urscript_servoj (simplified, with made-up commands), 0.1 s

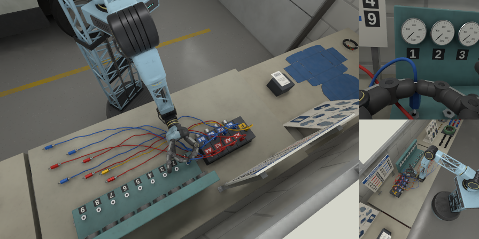R joints 35 75 11 106 3 -91 80, 769 -386 116, 82 -58 -1, -58 -82 0, 0, tips 0 -17 159, 30 94 177, 0 5 162, -30 93 176. Torso joints 724. Base. Camera 796 -588 907, -19 40 -89, 84 54 6
servoj([0.6131, 1.3073, 0.1887, 1.8535, 0.0523, -1.5864, 1.3914])
rq_move(255)
set_thumb([0.000, -0.017, 0.159])
set_index([0.030, 0.094, 0.177])
set_middle([0.000, 0.005, 0.162])
set_ring([-0.030, 0.093, 0.176])
set_torso([0.724])
set_base([0.000, 0.000, 0.0000])

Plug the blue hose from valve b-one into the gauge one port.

servoj([0.6037, 1.3271, 0.1782, 1.8358, 0.0557, -1.5893, 1.3996])
set_thumb([0.000, -0.005, 0.152])
set_middle([0.000, -0.014, 0.149])
set_ring([-0.030, 0.094, 0.176])
set_base([0.000, 0.000, -0.0006])
